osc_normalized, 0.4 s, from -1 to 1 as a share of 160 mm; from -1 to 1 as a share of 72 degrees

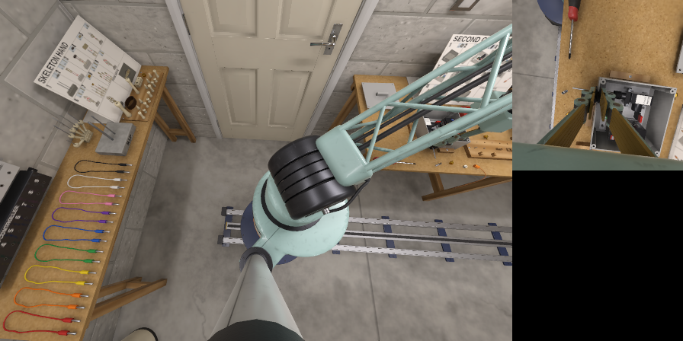R -271 -733 889, 7 5 -100, 66 -75 0, 12. Base. Head -45 69. Camera 20 170 1627, 26 -26 -93, -71 -71 0

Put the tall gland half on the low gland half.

[0.000, 0.001, 0.024, 0.000, 0.000, 0.000, 1.00, 0.000, 0.000, 0.000, 0.000, 0.000]
